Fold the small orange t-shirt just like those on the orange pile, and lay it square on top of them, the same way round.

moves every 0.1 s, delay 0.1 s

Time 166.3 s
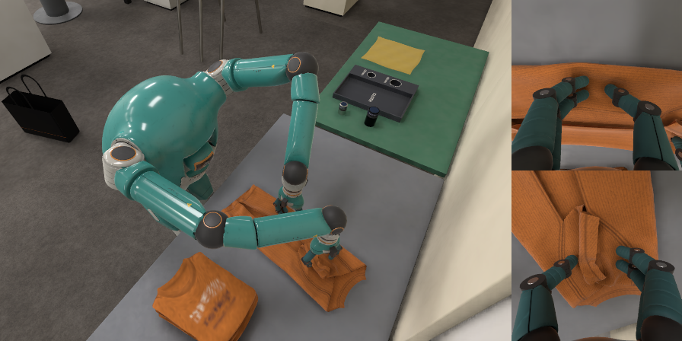C551 R547742355500600499589500546056t500463646i512535647m488536647e473680347 L527744396500600500574500433022t500520645i512481647m488481647e532641455

R494502496
R492500496 Lt500501501m500499500
R492500496
R491501494
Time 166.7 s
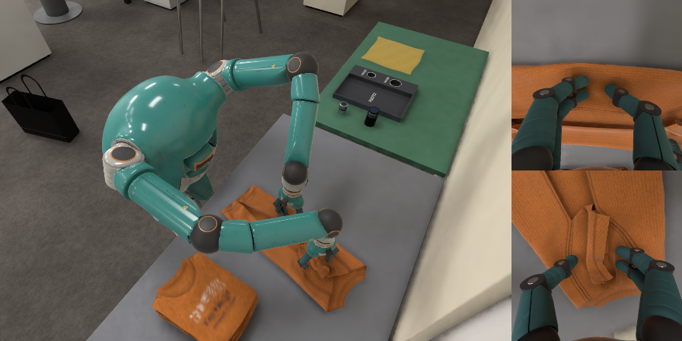C551 R544742353501600500589499546056t500463646i512535647m488536647e471679344 L527744396500600500574500433022t500520645i512481647m488481647e532641455

R491501494
R490500494500500501500
R490500495
R489501494
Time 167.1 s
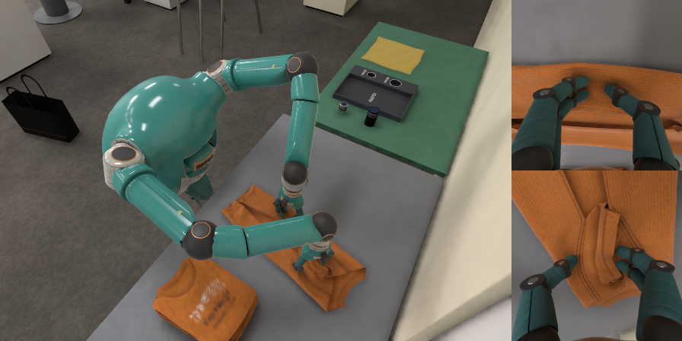C551 R540742351500600500589500546056t500463646i512536647m488536647e467679340 L527744396500600500574500433022t500520646i512481647m488481647e532641455

R489501494
R489500494
R489500494
R489500494
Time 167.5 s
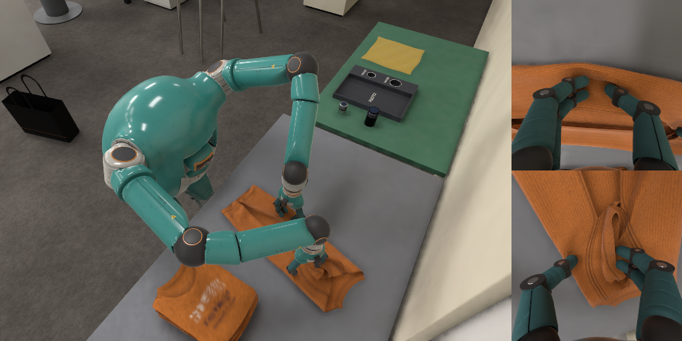C551 R536742349500600500589500546056t500463646i512536647m488536647e463679336 L527744396500600500574500433022t500520646i512481647m488481647e532641455

R489500494 Lt500501500
R490501494
R490501494 Lm500500499
R491500495
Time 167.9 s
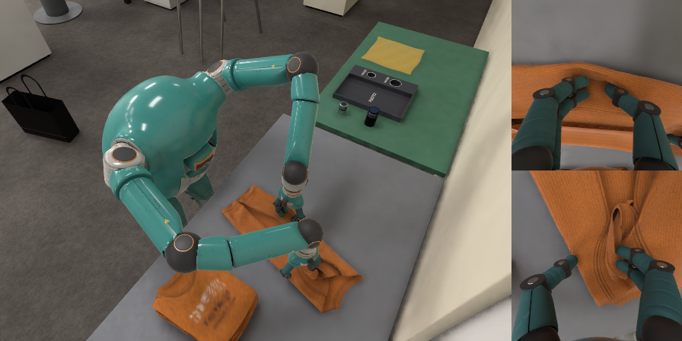C551 R531742346500600500589500546056t500463646i512536647m488536647e459679332 L527744396500600500574500433022t500520645i512481647m488481647e532641455

R491499496
R492498496500498500500
R492496496500497500500 Lm500500501
R493494498501497500500
